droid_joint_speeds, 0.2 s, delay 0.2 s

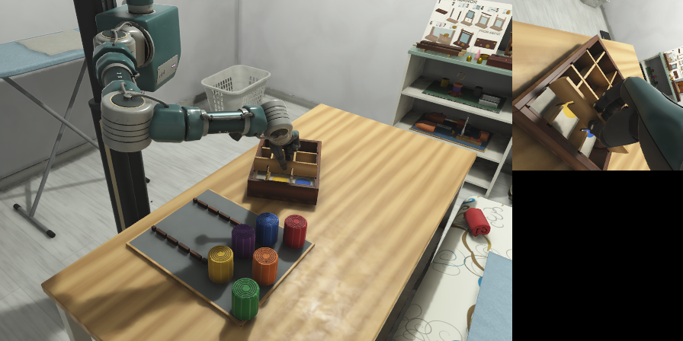R joints 83 57 -93 98 118 -56 -81, 525 -138 90, 26 8 -96, -25 97 1, 0, tips 16 41 123, 22 56 124, 3 55 122, -10 40 66, -21 39 59. Torso joints 631. Base. Camera 688 -1043 689, -21 80 -56, 96 28 4

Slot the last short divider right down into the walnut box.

[-0.02, 0.01, 0.01, -0.02, 0.00, 0.00, -0.03, 1.00, 0.000, 0.000, 0.000, 0.000, 0.000, 0.000, 0.000, 0.000, 0.000, 0.000, 0.000, 0.000, 0.000, 0.000, 0.000, 0.000, 0.000, 0.000, 0.00]
